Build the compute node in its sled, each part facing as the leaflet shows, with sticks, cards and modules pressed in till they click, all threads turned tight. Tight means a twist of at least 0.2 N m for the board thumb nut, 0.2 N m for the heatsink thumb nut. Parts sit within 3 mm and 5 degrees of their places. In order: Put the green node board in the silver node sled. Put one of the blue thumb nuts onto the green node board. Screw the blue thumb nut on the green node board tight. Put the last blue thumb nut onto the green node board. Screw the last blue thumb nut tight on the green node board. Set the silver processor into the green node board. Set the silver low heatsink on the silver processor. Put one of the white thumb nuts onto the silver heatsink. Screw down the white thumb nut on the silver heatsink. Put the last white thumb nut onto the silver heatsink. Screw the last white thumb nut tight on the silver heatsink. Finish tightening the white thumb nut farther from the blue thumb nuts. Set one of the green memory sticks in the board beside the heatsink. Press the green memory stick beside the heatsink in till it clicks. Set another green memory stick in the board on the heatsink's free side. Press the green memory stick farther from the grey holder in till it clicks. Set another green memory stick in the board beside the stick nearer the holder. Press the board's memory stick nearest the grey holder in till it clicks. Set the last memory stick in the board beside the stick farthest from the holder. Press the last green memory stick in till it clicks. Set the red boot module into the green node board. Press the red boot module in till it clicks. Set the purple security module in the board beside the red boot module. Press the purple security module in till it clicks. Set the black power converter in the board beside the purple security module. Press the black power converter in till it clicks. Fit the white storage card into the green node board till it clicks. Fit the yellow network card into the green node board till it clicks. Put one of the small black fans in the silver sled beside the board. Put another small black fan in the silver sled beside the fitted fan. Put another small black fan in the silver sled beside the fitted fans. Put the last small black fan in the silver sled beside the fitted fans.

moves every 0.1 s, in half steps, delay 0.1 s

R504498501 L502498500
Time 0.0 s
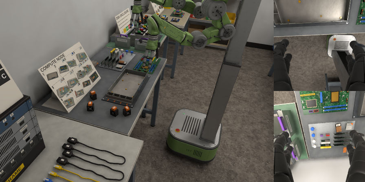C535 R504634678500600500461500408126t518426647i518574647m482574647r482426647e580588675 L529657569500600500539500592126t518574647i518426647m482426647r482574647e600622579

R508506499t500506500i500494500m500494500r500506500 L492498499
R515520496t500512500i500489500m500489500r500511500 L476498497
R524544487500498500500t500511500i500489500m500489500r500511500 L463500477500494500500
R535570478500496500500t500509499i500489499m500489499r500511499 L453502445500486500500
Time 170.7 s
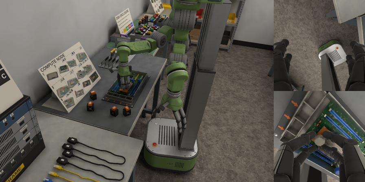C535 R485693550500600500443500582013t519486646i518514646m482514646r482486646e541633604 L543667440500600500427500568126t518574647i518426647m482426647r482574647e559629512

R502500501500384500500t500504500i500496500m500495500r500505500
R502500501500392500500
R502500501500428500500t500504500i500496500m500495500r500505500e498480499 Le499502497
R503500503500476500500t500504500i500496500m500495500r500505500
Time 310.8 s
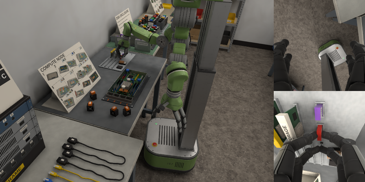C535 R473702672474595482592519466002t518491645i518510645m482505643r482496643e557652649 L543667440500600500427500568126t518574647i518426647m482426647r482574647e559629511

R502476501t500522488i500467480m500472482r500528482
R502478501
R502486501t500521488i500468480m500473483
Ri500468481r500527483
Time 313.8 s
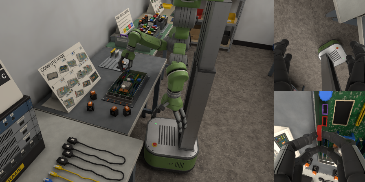C535 R483689590469594484592525469003t518491645i518510646m482506644r482495644e567654634 L543667440500600500427500568126t518574647i518426647m482426647r482574647e559629511

R502540501497500501500
R501522503
R501506503t500514493i500478488m500482490r500518490
Ri500479489m500483491r500517491
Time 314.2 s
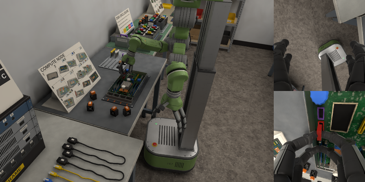C535 R483697590469594484592525469003t519491646i518510646m482506644r482495644e570655635 L543667440500600500427500568126t518574647i518426647m482426647r482574647e559629511

R502498501t500513494i500480490m500484492
R502500501r500516492
R502504501502498501500
R502508501m500485492r500515492
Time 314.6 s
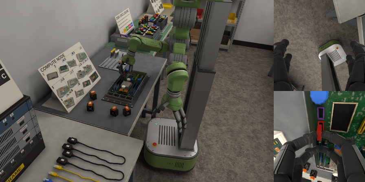C535 R483697590469594484592525469004t519491646i518510646m482506644r482495644e570655635 L543667440500600500427500568126t518574647i518426647m482426647r482574647e559629511

R502510501502498501500t500512494i500481490
R502510501i500481491m500486493
R502506501
hold
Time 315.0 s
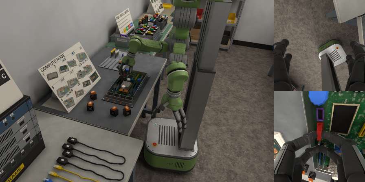C535 R483699590469594484592526470004t519490646i518510646m482506644r482495644e570656635 L543667440500600500427500568126t518574647i518426647m482426647r482574647e559629511

hold
Rt500509496i500486494m500489495r500511495
Rt500503498i500495498m500496498r500504498
Rt500499500i500501500m500501500r500499500
Rt500499500i500501500m500501500r500499500
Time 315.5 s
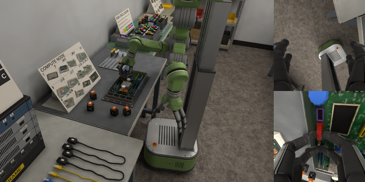C535 R483699590469594484592526470004t519490646i518510646m482506644r482495644e570656635 L543667440500600500427500568126t518574647i518426647m482426647r482574647e559629511

Rt500499500i500502500m500502500r500498500
Rt500498500i500502500m500502500r500498500
Rt500497500i500503500m500503500r500497500
hold
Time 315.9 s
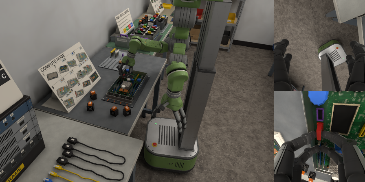C535 R483699590469594484592526470009t519488646i518512646m482509645r482492645e570656635 L543667440500600500427500568126t518574647i518426647m482426647r482574647e559629511

hold
Ri500501500m500503501r500496501
Rt500499500i500501500m500504501r500495501
Ri500501500m500505501r500495501
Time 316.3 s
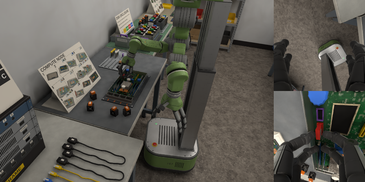C535 R483699590469594484592526470014t519485646i518515646m482511645r482490645e570656635 L543667440500600500427500568126t518574647i518426647m482426647r482574647e559629511

Ri500501500m500504501r500496501
hold
Rt500499501m500504502
R502498501
R502488501t500498501
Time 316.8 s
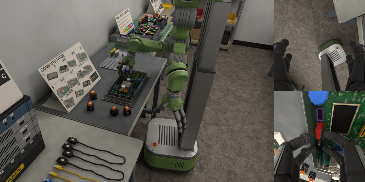C535 R483699590469594484592526470015t519485646i518516646m482514646r482485646e570656635 L543667440500600500427500568126t518574647i518426647m482426647r482574647e559629511

R501478503499500497500
R498480506494500484500
R493486506487502468500m500499499
R491490505488502467500
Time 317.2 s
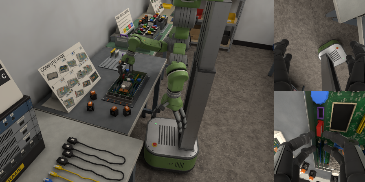C535 R483696590473595483593520470017t519483647i518516646m482517647r482484646e567655634 L543667440500600500427500568126t518574647i518426647m482426647r482574647e559629511

R492494503491502475500
R497498503495502487500r500499500
hold
hold
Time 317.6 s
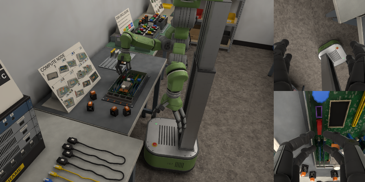C535 R482695591491597476595500467017t519483647i518516646m482516646r482484646e558652632 L543667440500600500427500568126t518574647i518426647m482426647r482574647e559629511

hold
Rt500504499i500498500m500498500r500502500
Rt500506499i500496500m500496500r500504500
hold
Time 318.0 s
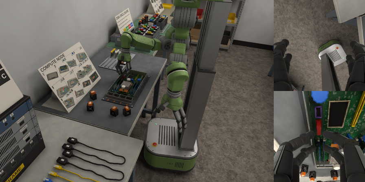C535 R482695591491597476595500467016t519484647i518516646m482516646r482484646e558652632 L543667440500600500427500568126t518574647i518426647m482426647r482574647e559629511

Rt500504500i500496500m500496500r500504500
Rt500504500i500496500m500496500r500504500
Ri500496500m500496500r500504500
Rt500504500i500496500m500496500r500504500
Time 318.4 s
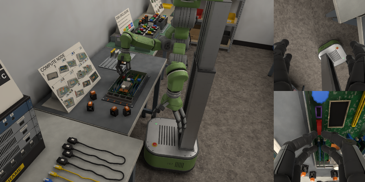C535 R482695591491597476595500467005t519490646i518511646m482511646r482488646e558652632 L543667440500600500427500568126t518574647i518426647m482426647r482574647e559629511

Rt500504500i500496500m500496500r500504500
Ri500496500m500496500r500504500
R503506503t499500500i500499500m500499500r500501500
R503514503t500510495i500485493m500486493r500514493
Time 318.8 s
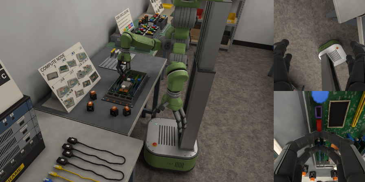C535 R482695591491597476595501467000t519494646i518508647m482507647r482492647e558652632 L543667440500600500427500568126t518574647i518426647m482426647r482574647e559629511

R504518502t500515492i500478488m500479488r500521488
R502518501t500518490i500474485m500475485r500525485
R504524502501500498500t500527482i500462471m500463472r500537472
R503528503t500534474i500453458m500455459r500546459
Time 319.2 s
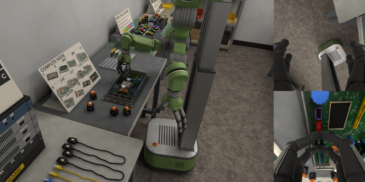C535 R482697591491597476595501467000t518496645i518506646m482505645r482495645e558653632 L544667440500600500427500568126t518574647i518426647m482426647r482574647e559629511

R503530503r500545460
Ri500453459m500455460
hold
hold
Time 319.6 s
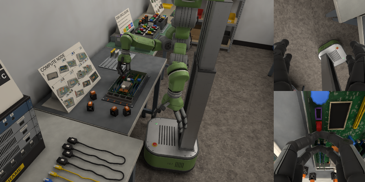C535 R482697591491597477594501467000t518496645i518506645m482504645r482496645e558653632 L544667440500600500427499568126t518574647i518426647m482426647r482574647e559629511

R503520503
R503510503
R503492503
R503474503
R503464503
